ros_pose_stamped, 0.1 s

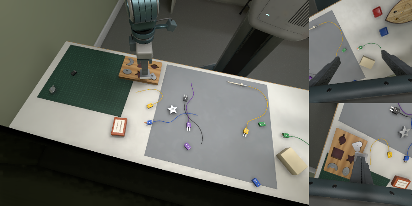R 548 -401 863, 1 0 -100, 84 54 1, 0. L 480 205 971, 0 0 -100, 0 100 0, 128. Base. Camera 864 -200 1359, -38 -18 -91, -48 88 3
right_pose: {position: {x: 0.5484, y: -0.4007, z: 0.8634}, orientation: {x: 0.479, y: 0.878, z: 0.003, w: 0.005}}
right_gripper: {position: 0.0004}
left_pose: {position: {x: 0.4795, y: 0.2049, z: 0.9706}, orientation: {x: 0.000, y: -1.000, z: 0.000, w: 0.001}}
left_gripper: {position: 0.1280}
base: {forward: 0.0000, left: 0.0000, turn_left: 0.000}

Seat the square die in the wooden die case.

right_pose: {position: {x: 0.4947, y: -0.4442, z: 0.8552}, orientation: {x: 0.568, y: 0.823, z: 0.003, w: -0.001}}
right_gripper: {position: 0.0002}
left_pose: {position: {x: 0.4795, y: 0.2051, z: 0.9705}, orientation: {x: 0.000, y: -1.000, z: 0.000, w: 0.001}}
